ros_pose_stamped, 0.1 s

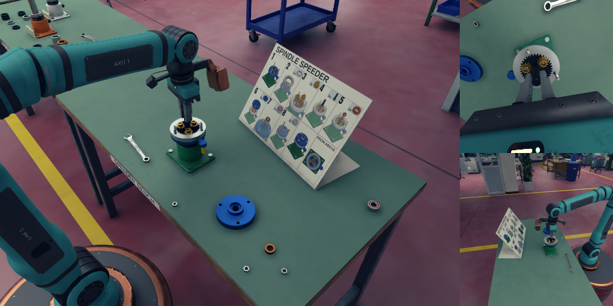R 514 114 167, 1 0 -100, 2 100 0, 16. Camera 118 -678 789, 43 61 -66, 82 -58 -1
pose: {position: {x: 0.5140, y: 0.1136, z: 0.1666}, orientation: {x: 0.012, y: 1.000, z: -0.001, w: 0.003}}
gripper: {position: 0.0165}

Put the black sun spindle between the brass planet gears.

pose: {position: {x: 0.5137, y: 0.1132, z: 0.1662}, orientation: {x: 0.012, y: 1.000, z: -0.002, w: 0.001}}
gripper: {position: 0.0380}
